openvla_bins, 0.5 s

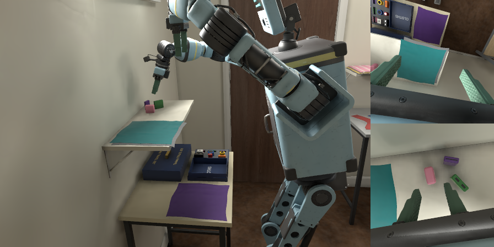R -151 -166 1350, -30 89 35, 6 -34 94, 43. L -13 -259 963, 7 93 35, -17 36 -92, 110. Base. Camera 751, -8 -93 -35

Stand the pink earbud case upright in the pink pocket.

106 160 136 128 127 128 100 128 128 128 128 128 128 255 128 128 128
